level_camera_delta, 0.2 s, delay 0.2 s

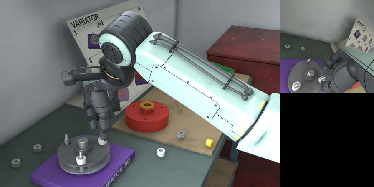R -87 379 621, 0 100 0, -37 0 93, 26, tips 19 33 149, 31 78 150, 8 78 150, -13 48 79. Camera 1278, 0 43 90, 100 0 0

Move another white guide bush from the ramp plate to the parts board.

R500525500500500500501t500500500i500501500m500500500r500500500
